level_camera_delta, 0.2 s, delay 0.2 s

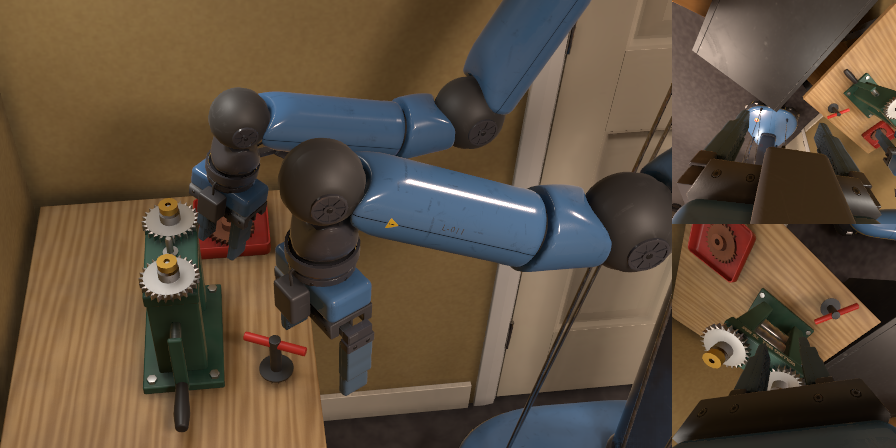R -154 917 937, -18 98 6, 81 18 -56, 42. L -9 752 611, 0 100 0, -58 0 81, 94. Base. Camera 1142, 0 69 73, 100 -1 0

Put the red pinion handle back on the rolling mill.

R537544473523415504505 L500500500 B500500500
